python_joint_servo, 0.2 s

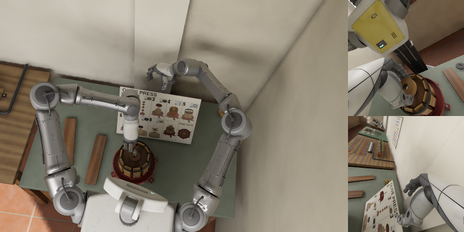R joints 104 45 -107 68 -31 45 150, 712 -18 372, -18 13 -97, 60 80 0, 62, tips 12 12 134, 26 90 135, 6 90 135, -11 43 71. L joints 104 50 -90 118 144 -73 -94, 425 70 299, 0 1 -100, 98 21 0, 45, tips 14 -20 134, 26 -79 135, 7 -83 135, -11 -47 60. Torso joints 760. Base. Camera -123 -39 1769, 43 -5 -90, 11 -99 11
right.servo_j([1.813, 0.787, -1.871, 1.186, -0.534, 0.792, 2.622])
right.gripper.move(0.062)
right.move_thumb(0.012, 0.012, 0.134)
right.move_index(0.026, 0.090, 0.135)
right.move_middle(0.006, 0.090, 0.135)
right.move_ring(-0.011, 0.043, 0.071)
left.servo_j([1.823, 0.867, -1.575, 2.054, 2.513, -1.272, -1.636])
left.gripper.move(0.045)
left.move_thumb(0.014, -0.020, 0.134)
left.move_index(0.026, -0.079, 0.135)
left.move_middle(0.007, -0.083, 0.135)
left.move_ring(-0.011, -0.047, 0.060)
torso.move(0.760)
base.move(0.000, 0.000, 0.000)

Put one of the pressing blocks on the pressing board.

right.servo_j([1.813, 0.787, -1.871, 1.186, -0.534, 0.791, 2.622])
right.move_thumb(0.013, 0.011, 0.134)
left.servo_j([1.846, 0.812, -1.569, 2.101, 2.516, -1.193, -1.573])
left.gripper.move(0.030)
left.move_thumb(0.014, -0.047, 0.127)
left.move_index(0.024, -0.067, 0.133)
left.move_middle(0.007, -0.068, 0.132)
left.move_ring(-0.011, -0.046, 0.060)
